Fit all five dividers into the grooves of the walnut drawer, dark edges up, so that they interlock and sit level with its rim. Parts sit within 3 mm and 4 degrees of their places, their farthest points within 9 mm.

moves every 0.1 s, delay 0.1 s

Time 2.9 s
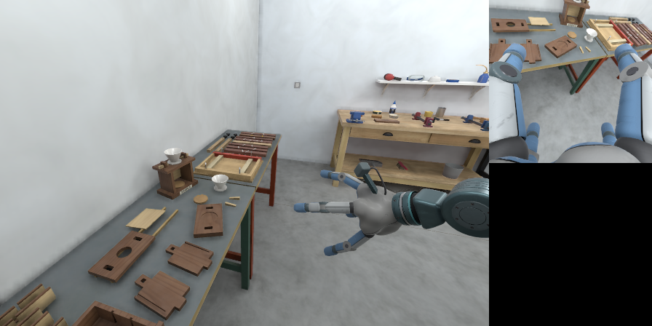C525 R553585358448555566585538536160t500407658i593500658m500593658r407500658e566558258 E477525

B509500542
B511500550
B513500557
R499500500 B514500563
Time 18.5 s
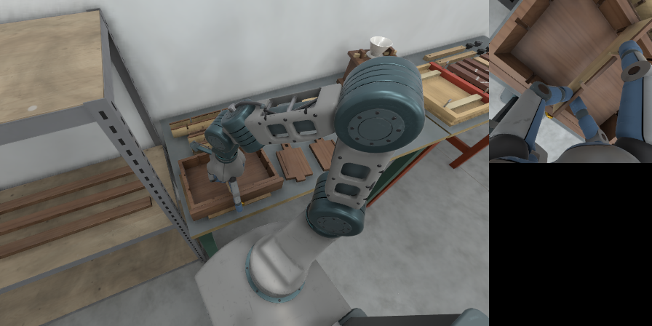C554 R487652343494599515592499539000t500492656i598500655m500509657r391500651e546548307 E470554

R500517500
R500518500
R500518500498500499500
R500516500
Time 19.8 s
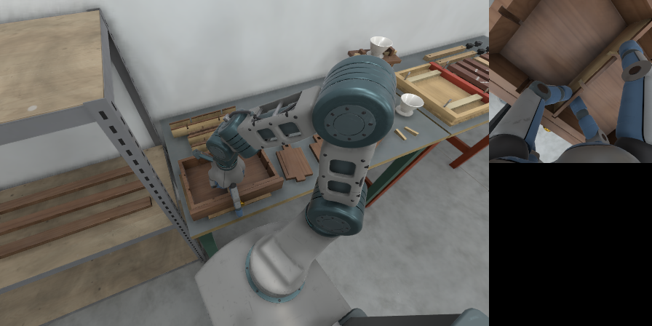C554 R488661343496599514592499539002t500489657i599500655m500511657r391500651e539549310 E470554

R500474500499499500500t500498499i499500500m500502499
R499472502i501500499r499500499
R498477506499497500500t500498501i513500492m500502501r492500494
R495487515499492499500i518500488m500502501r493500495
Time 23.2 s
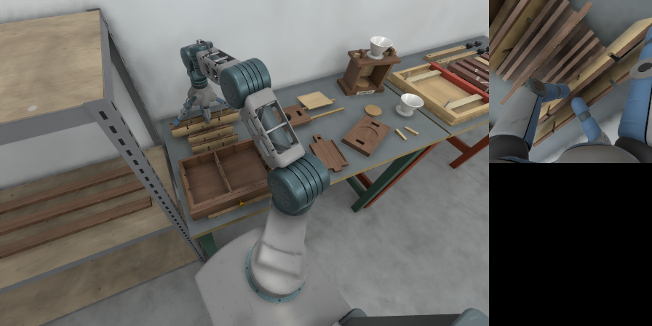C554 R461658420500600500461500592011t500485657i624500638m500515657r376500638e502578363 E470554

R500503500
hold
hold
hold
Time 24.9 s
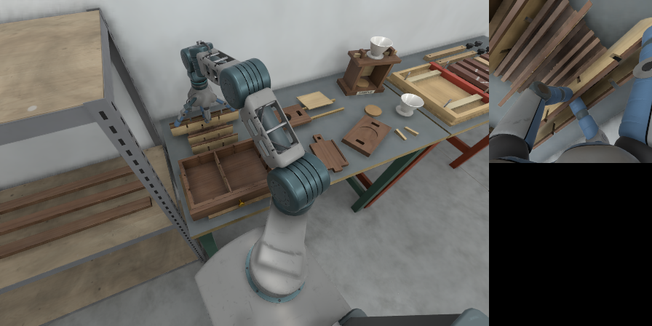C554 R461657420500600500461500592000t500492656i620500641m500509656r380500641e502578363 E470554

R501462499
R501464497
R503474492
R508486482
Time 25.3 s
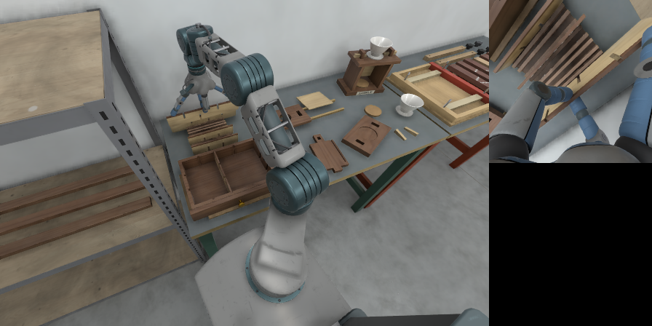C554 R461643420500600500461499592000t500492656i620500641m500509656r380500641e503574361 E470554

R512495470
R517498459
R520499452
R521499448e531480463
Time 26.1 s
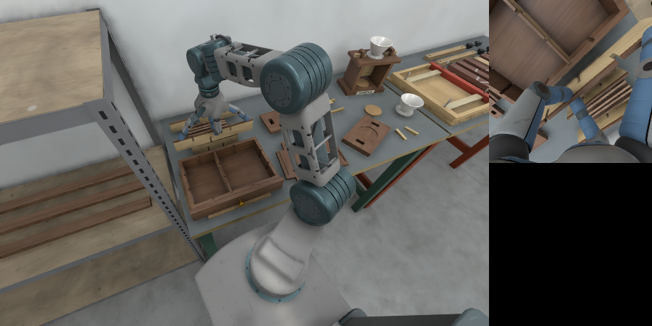C554 R477640383500600501461499592000t500492656i620500641m500509656r380500641e524556335 E470554

R521500447
R520502449
R519505454
R515507463
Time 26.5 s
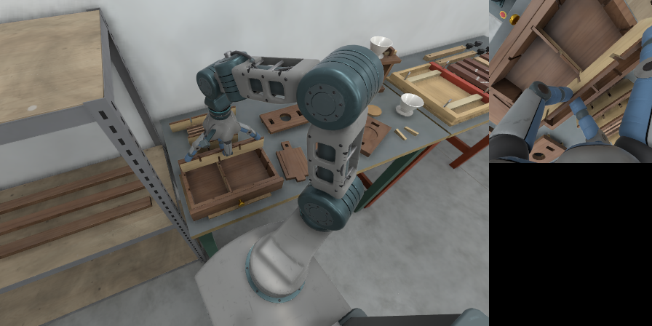C554 R486641361500600501461499592000t500492656i620500641m500509656r380500641e537550319 E470554

R510509475
R505509486
R502506494
hold
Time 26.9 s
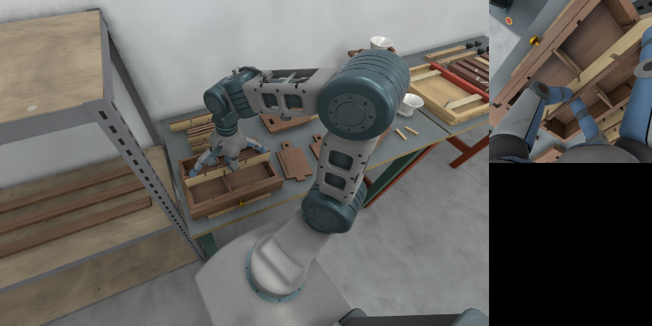C554 R490644352500600501461499592000t500492656i620500641m500509656r380500641e543548313 E470554

R500501500
hold
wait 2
R500500500
R500501500
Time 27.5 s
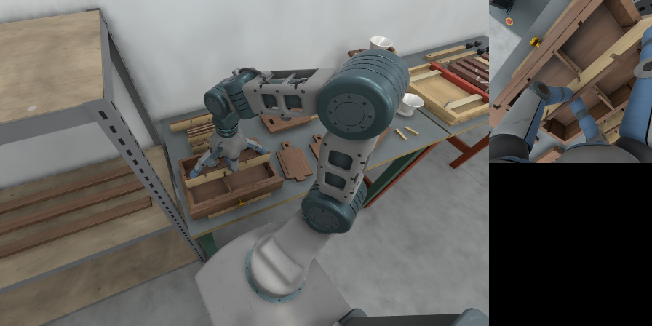C554 R490645351500600500461500592000t500492656i620500641m500509656r380500641e543548313 E470554

R500504500
R500507500
R500509500t500526481i493500505m500459463r507500505
R500509500
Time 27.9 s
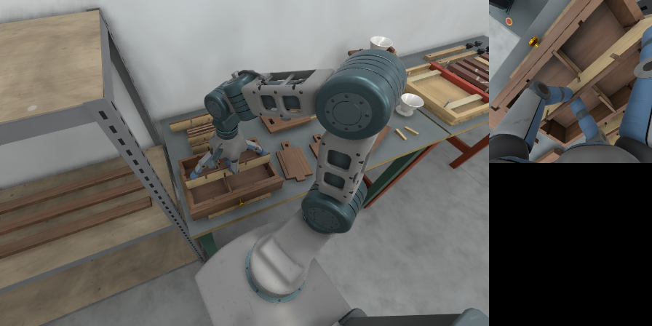C554 R490647351500600500461500592000t500492656i620500641m500509656r380500641e542549313 E470554

R500509500
R500508500
R500507500
R500505500
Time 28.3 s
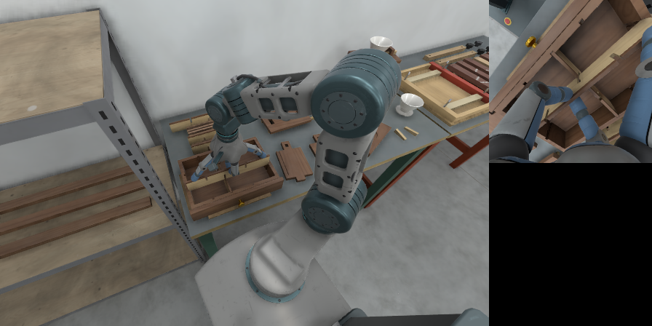C554 R490650352500600500461500592000t500492656i620500641m500509656r381500641e541549314 E470554

hold
hold
R500503499501500499500
R499505499
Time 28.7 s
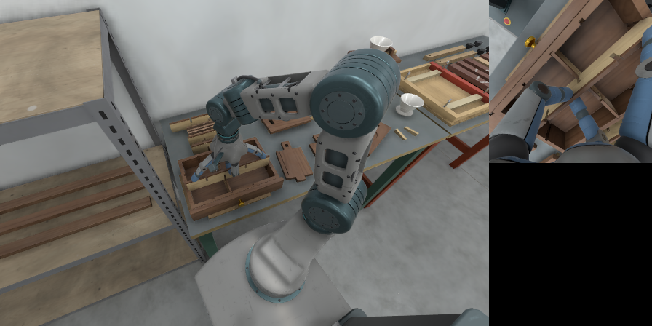C554 R490651352499600500461499592000t500492656i620500641m500509656r381500641e540549314 E470554

R499510499
R500515500500500499500
R500518500
R499519499
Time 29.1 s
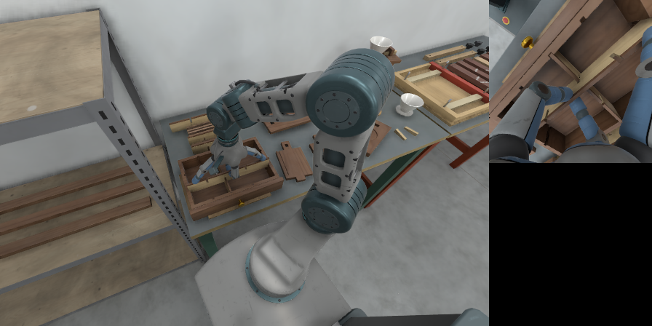C554 R490655351500600501461499592000t500492656i620500641m500509656r381500641e539549315 E470554

R500518499e490506505
R500516500e492506503
R500512500
R500508500
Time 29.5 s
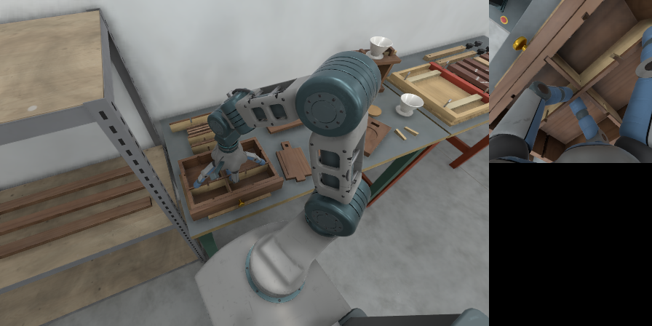C554 R490661352500600501461499592000t500492656i620500641m500509656r381500641e536551317 E470554

hold
R500505500500500499500
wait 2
R500503500t500514492i497500503m500476484r503500503
R500501500t500501500i501500500m500499500r500500501
R500500500t500498500i499500500m500502500r501500500
R500497500t500497500i501500499m500503500r499500499
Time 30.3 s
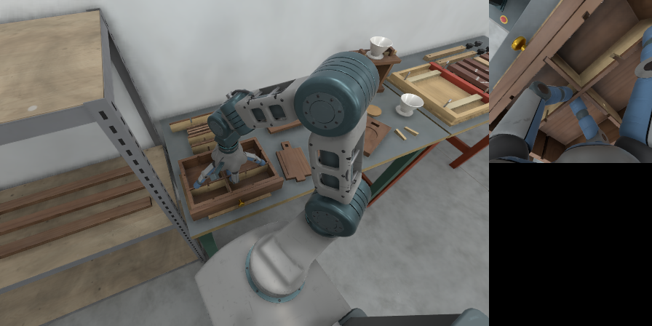C554 R490661351500600501461499592000t500491656i621500641m500510657r380500641e536551317 E470554

R500486500t500498499i498500501r502500501
R500474500i499500500r500500499
R499472501i500500501
R497477505t500498501i502500499m500502500r497500498
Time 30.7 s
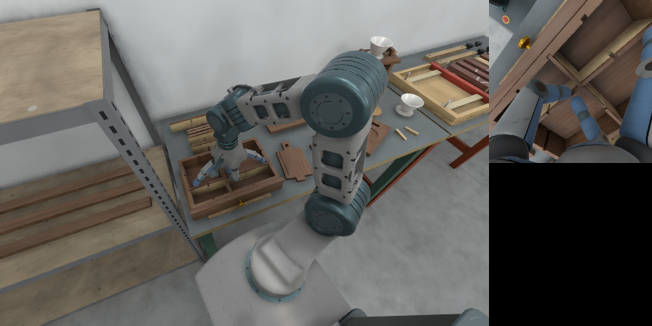C554 R490655351501600501461499592006t500488656i620500641m500513657r381500642e538550315 E470554

R494487515i503500498r499500500
R490495525t500497501i502500498r500500501
R485500534t500498501r499500500
R482501541i501500499m500501501r497500498
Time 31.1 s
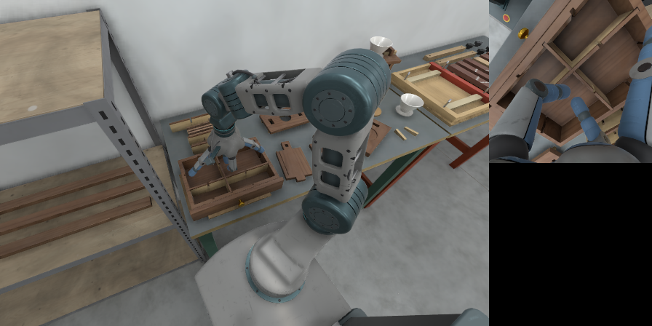C554 R487649357501600501461500592009t500486657i623500639m500514657r380500641e537550317 E470554

R481501545r496500497
R480500546
R480500546
R480500545e478519529
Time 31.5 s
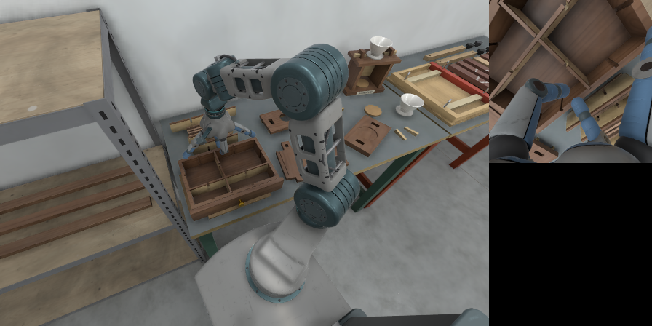C554 R479649376501600500461500592012t500485657i624500638m500515658r376500638e527555330 E470554

R480500546501500501500e478521531
R481500546e477518531
R480501546
R479501545
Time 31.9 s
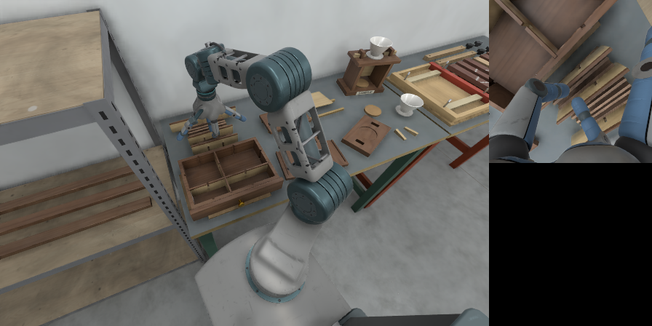C554 R471649396501600500461500592012t500485657i624500638m500515658r376500638e516563344 E470554

R480500545
R481500545
R482502542
R484505537500501501500
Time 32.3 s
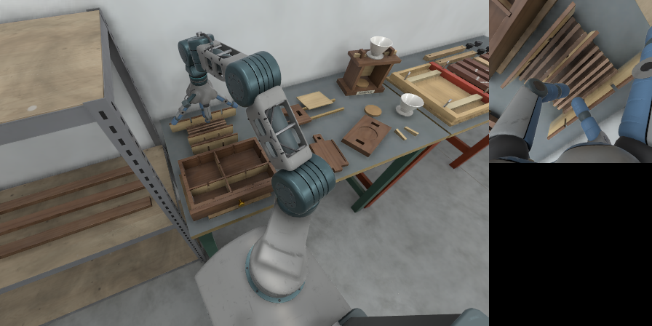C554 R462649415500600500461500592012t500485657i624500638m500515658r376500638e504572358 E470554

R488509527
R493512518501500500500
R496510508
R498506502
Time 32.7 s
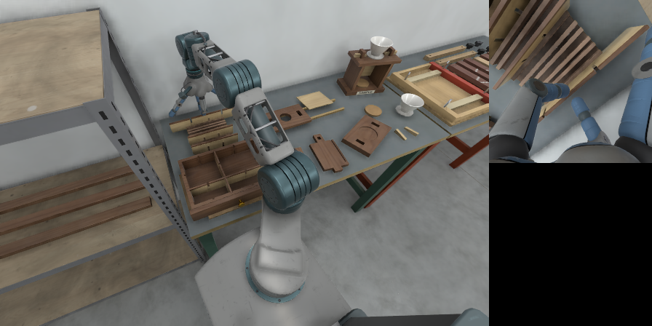C554 R457652427500600499461501592012t500485657i624500638m500515658r376500638e496581367 E470554

R500502501
hold
R500500500
hold
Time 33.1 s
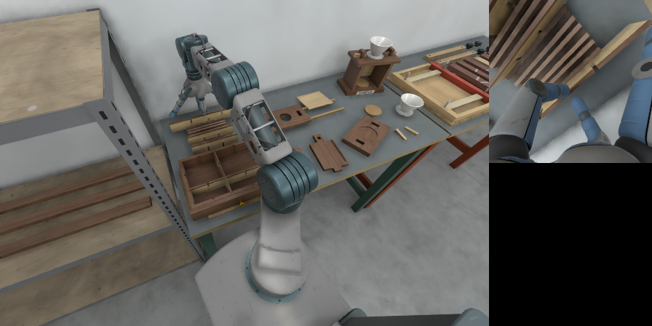C554 R456654428500600500461500592012t500485657i624500638m500515658r376500638e495582368 E470554

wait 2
R500502500
R500506500
R500511499e502507501
R500514499
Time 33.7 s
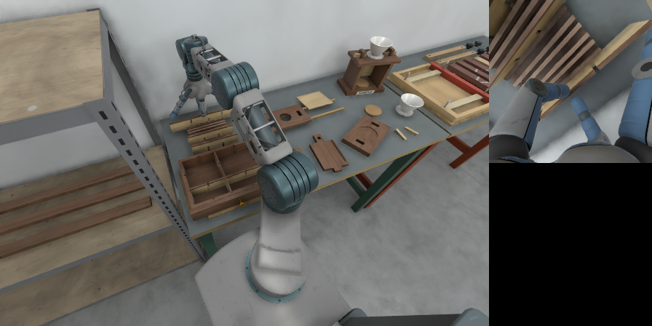C554 R456656428500600500461500592012t500485657i624500638m500515658r376500638e495583368 E470554

R500512500
R500508500
R500504500
hold
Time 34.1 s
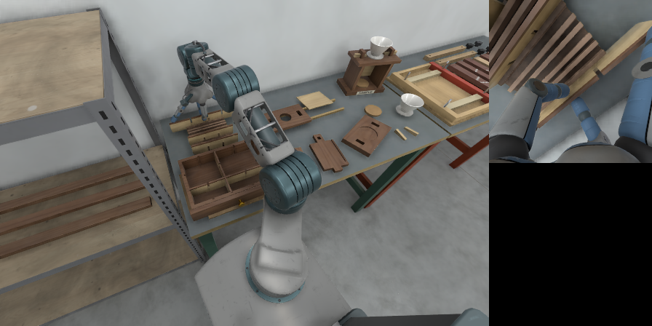C554 R456660428500600500461500592012t500485657i624500638m500515658r376500638e496585368 E470554

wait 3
Rt500505500m500494500
hold
Rt500505500
Rt500505500m500494500
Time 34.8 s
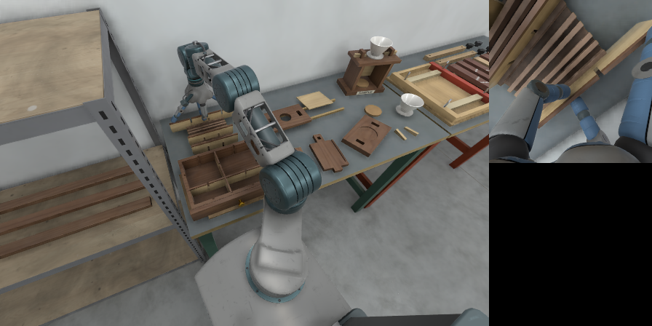C554 R456660428500600500461500592005t500488658i624500638m500512658r376500638e496585368 E470554

Rt500506496i499500501m500489494r501500501
Rt500517489i495500504m500472481r504500503
Rt500527479i493500506m500459464r507500506
Rt500529478m500458461
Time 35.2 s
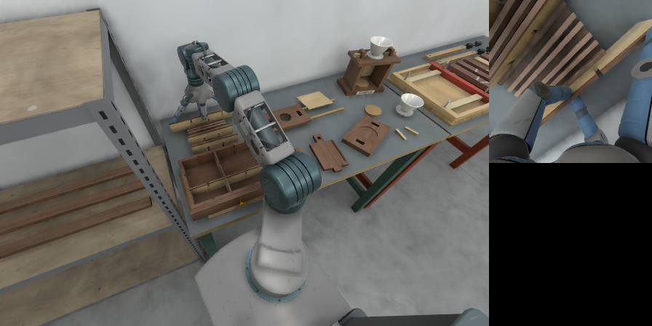C554 R456660428500600500461500592000t500490657i623500639m500509658r377500639e496585368 E470554

Rt500529478i493500505m500458461r507500505
R500498500i493500505r507500505
R500494500r507500505
R500484499i493500505r507500505
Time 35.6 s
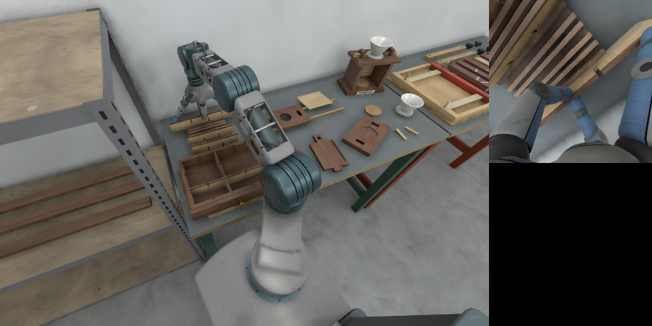C554 R456660428500600500461500592000t500491656i619500642m500509657r380500641e496585368 E470554

R500473499
R501464500
R501461499500499500500
R501469497500495500500
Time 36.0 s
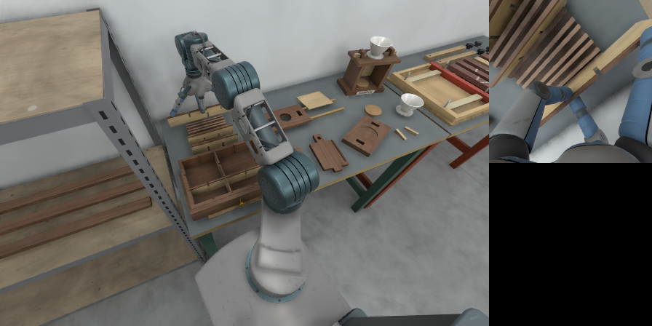C554 R456650428500600500461499592000t500491656i619500642m500508657r380500641e496581367 E470554

R503480493499490500500
R506491487499481500500
R509497481500472499500
R511499475500465500500
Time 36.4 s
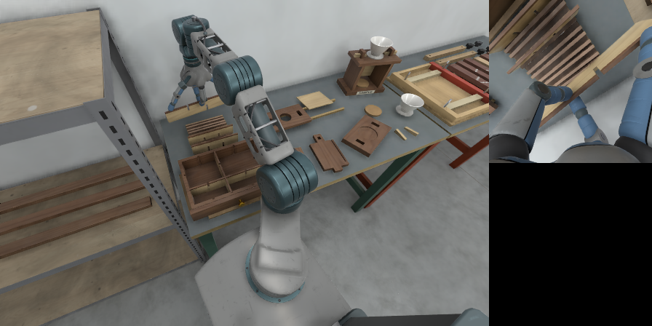C554 R458640425499600500447500585000t500491656i619500642m500508657r380500641e498577364 E470554

R511499472500461500500
R513500472500460500500
R513500471500459500500
R513500471499459499500
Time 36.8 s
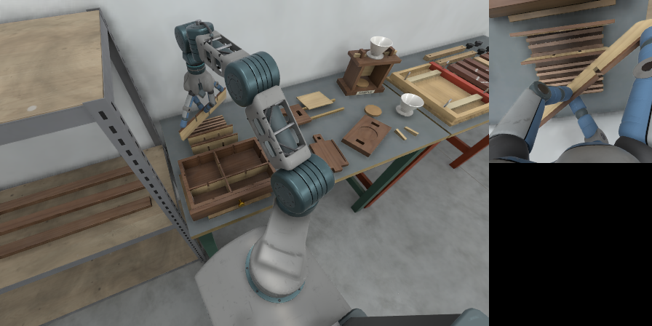C554 R463640414500600501410499544000t500491656i619500642m500508657r380500641e507570356 E470554

R512499471499458499500e517489480
R512500471500458500500e519491479
R513500471500459500500
R513499471500459500500
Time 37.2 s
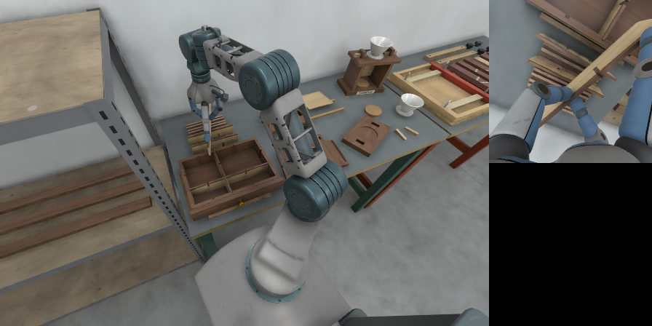C554 R468640401500600500402500483000t500491656i619500642m500508657r380500641e515565346 E470554

R512499472499459499500
R512500472499459499500
R513500472500459500500
R513499471500459500500
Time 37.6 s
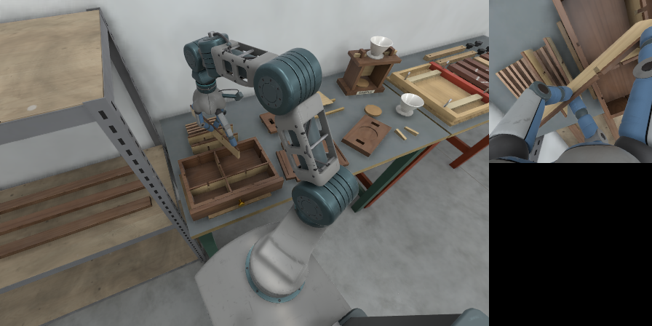C554 R474640389500600500430500429000t500491656i619500642m500508657r380500641e522560337 E470554

R513499471500459499500
R512500472500458499500
R512501472499459500500
R512503473499462500500
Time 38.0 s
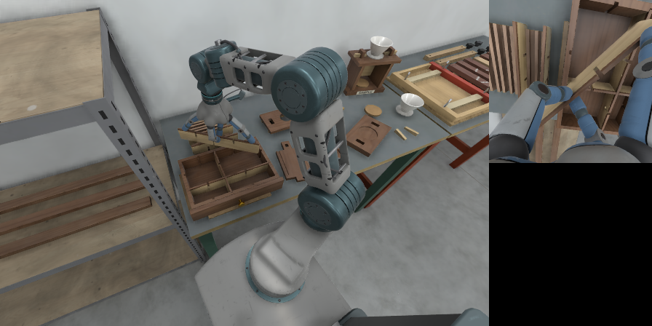C554 R479640376500600501485501401000t500491656i619500642m500508657r380500641e529555328 E470554

R510506477500467500500
R507508483500476500500e507500489
R504509490500485500500t500528479m500458460r507500505
R502507495500493500500
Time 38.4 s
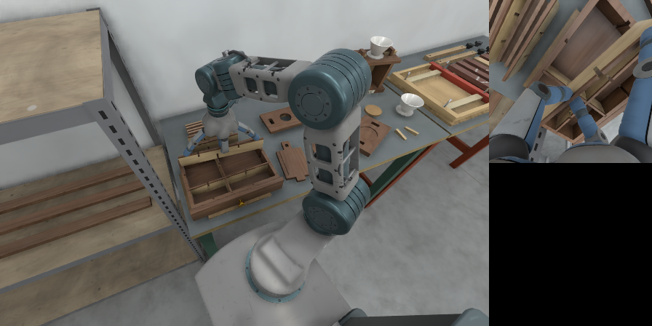C554 R484642367500600500533500405000t500491656i619500642m500508657r380500641e535553321 E470554

R500505499
R500502500499500500500
hold
R500499500500500500500
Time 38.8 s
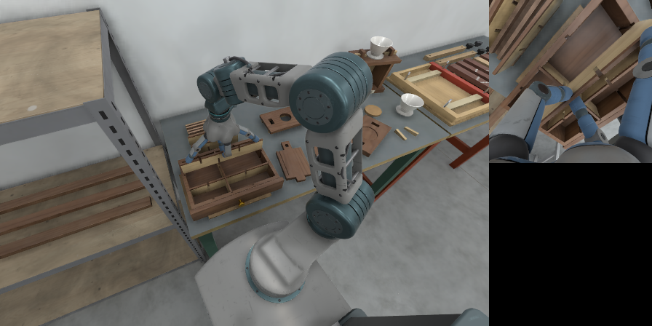C554 R484645365500600500539500408000t500491656i619500642m500508657r381500642e535553321 E470554

hold
hold
R500501500
R499502500500500499500
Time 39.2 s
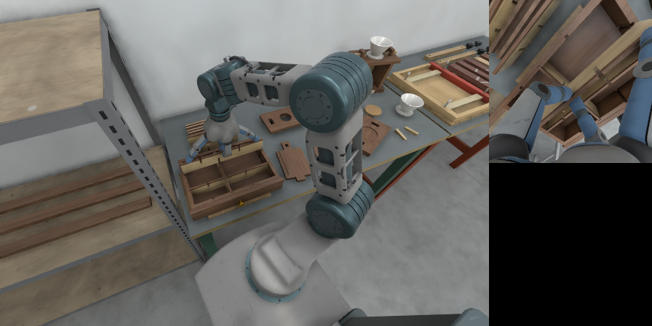C554 R484645365500600500539500408000t500491656i619500642m500508657r381500642e535553321 E470554

R499505500
R499507500499500499500
R500509500
R500509500500500500500
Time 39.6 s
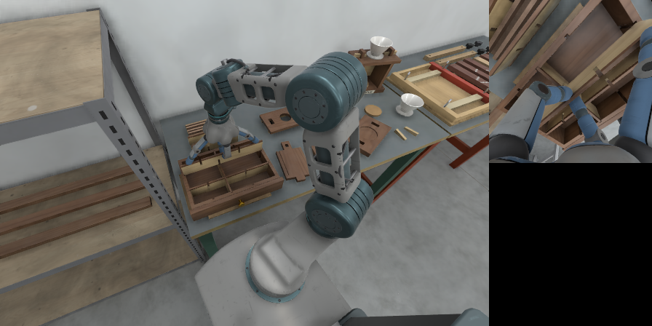C554 R484647365501600499539499408000t500491656i619500642m500508657r381500642e533554322 E470554

R500509500
R501508500
R500508500
hold
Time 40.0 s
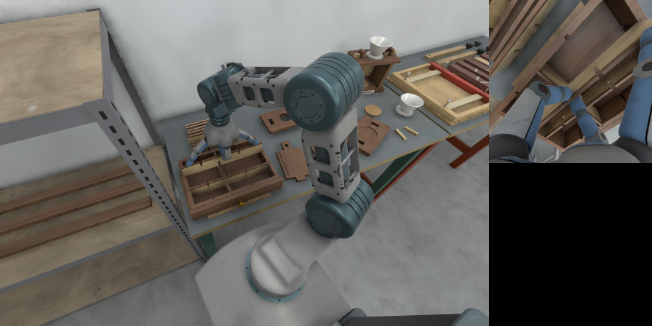C554 R484650366500600499539499408000t500491656i619500642m500508657r380500641e533554323 E470554

hold
hold
R500506499
R499507499
R499510499
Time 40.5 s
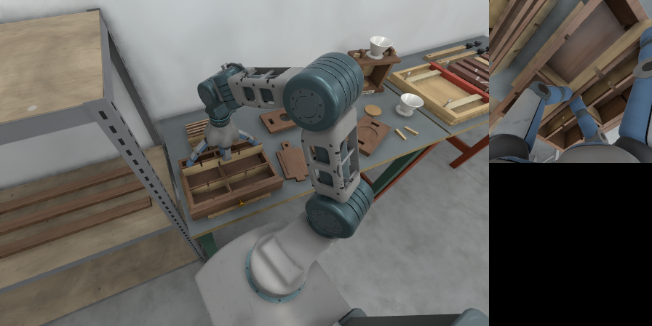C554 R484650366500600499539499408000t500491656i619500642m500508657r380500641e532554323 E470554

R499513499
R499516499
R499518500t500527481m500457460r507500505
R499520500
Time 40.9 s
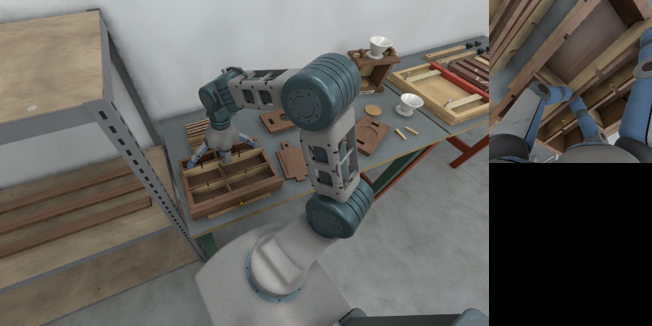C554 R484654366500600499539499408000t500491656i619500642m500508657r380500641e532555324 E470554

R499520499
R499518499501500498500
R499515499
R499511499
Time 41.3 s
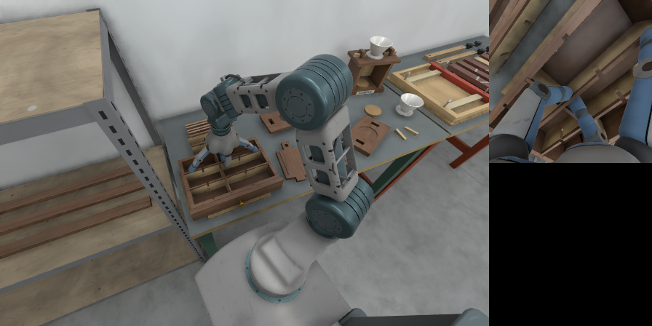C554 R484660366500600499539499408000t500491656i619500642m500508657r380500641e529557325 E470554

R499508500
R500508500t500529479i493500505m500458462
hold
hold
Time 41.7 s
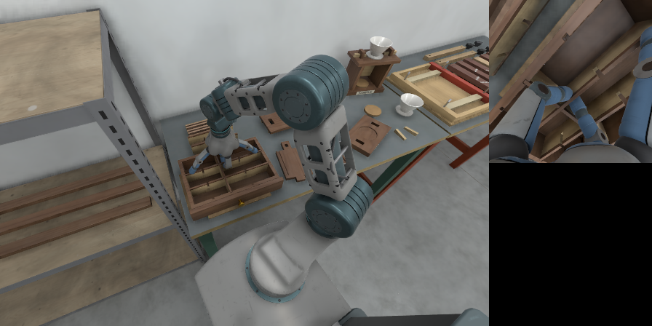C554 R484661366501600500539500408000t500491656i619500642m500508657r380500641e529557326 E470554

R500505500t500515491i497500503m500476484r503500503
R500502500t500499500i501500500m500499500r501500500
R500501500t500498500i500500501m500502500r501500500
R500497500t500496500i501500499m500504500r501500500
R500486500i501500499
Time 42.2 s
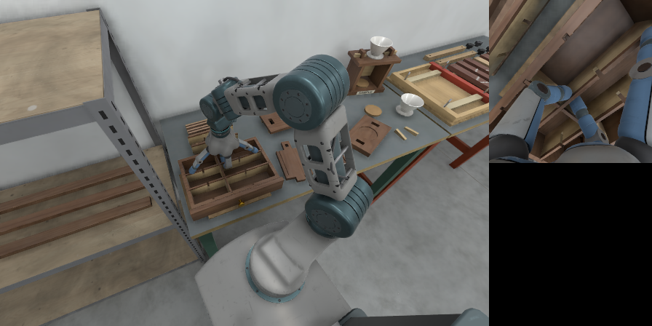C554 R484661366501600500539499408002t500489657i620500642m500510658r380500640e529557326 E470554

R500475500i502500498m500502499r499500500
R500473500500502500500i502500498m500503500
R500478502500505499500i502500498r497500498
R499487507500513499500t500499501m500502500r497500498
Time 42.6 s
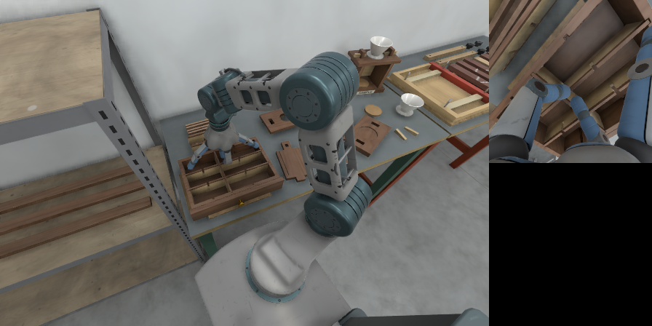C554 R484652366501600500538500407008t500486657i621500641m500513657r380500641e532554323 E470554

R499496511500522499500i502500498r498500499e495507506
R499500516500531498500t500499501r497500498
R499500519500538498500t500499500
R497500522500542498500
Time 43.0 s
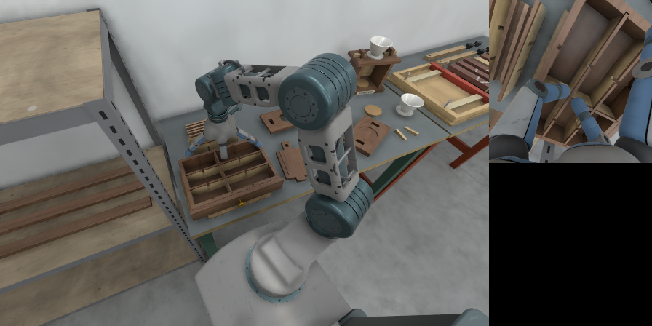C554 R484649370503600499508499400011t500485657i623500639m500515657r377500639e530556325 E470554

R498501522499542497500
R499501521499543498500
R498500522499543498500
R498500522498543498500e494511520
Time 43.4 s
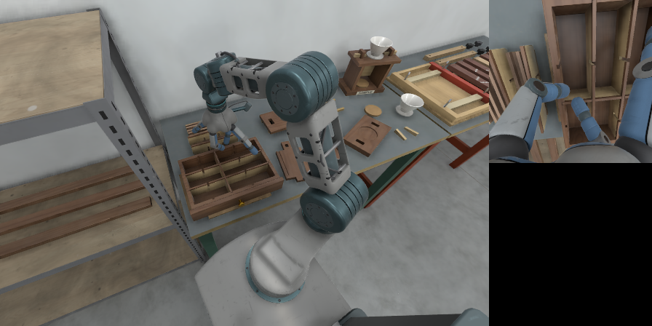C554 R483649379505600496447499415011t500485657i624500638m500515657r376500638e526559333 E470554

R498501522498543498500e496511519
R499501522498543499500e498509520
R499500522498542500500e499507521
R500500522498543500500e501507520
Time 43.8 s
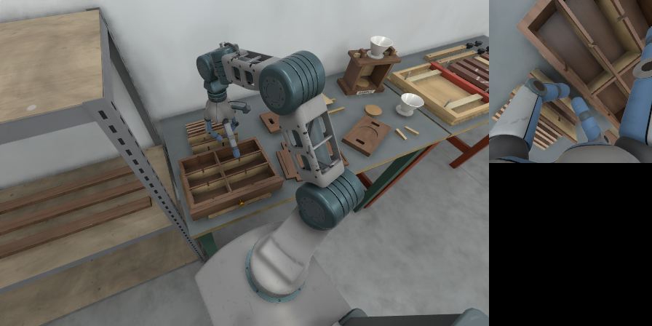C554 R482649388504599490407500464012t500485657i624500638m500515657r376500638e524563342 E470554

R500500521497543500500e501503519
R499500521497543501500e501502519
R499501521498543501500
R500500521498543501500
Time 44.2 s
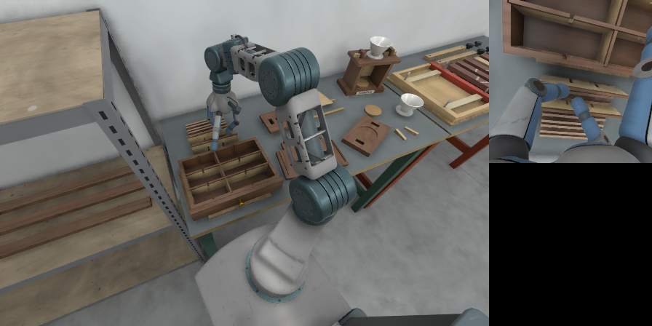C554 R481649397496599486404500527012t500485657i624500638m500515657r376500638e524565350 E470554

R500500520498542502500
R499502519498539502500
R499504516498535502500
R500508512499526501500
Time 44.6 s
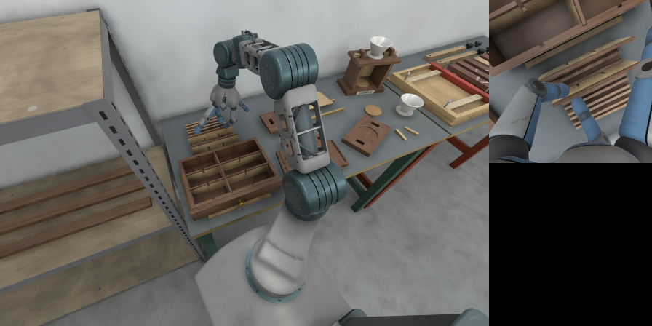C554 R481650406486598489437500578012t500485657i624500638m500515657r376500638e524565355 E470554

R500512508500516501500
R500510504501508501500
R500506501
R500502499500500500500
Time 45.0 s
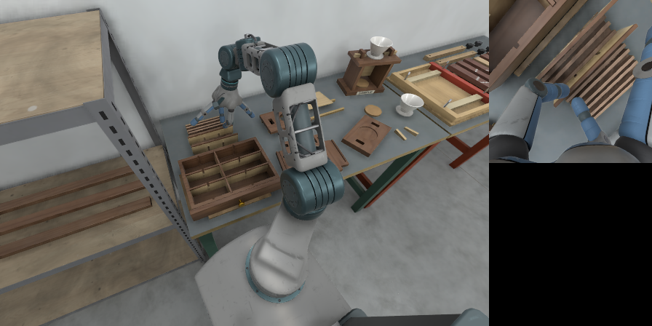C554 R481654410482598492461500592012t500485657i624500638m500515657r376500638e524566356 E470554

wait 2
R500500500
hold
R500503500
R501506500
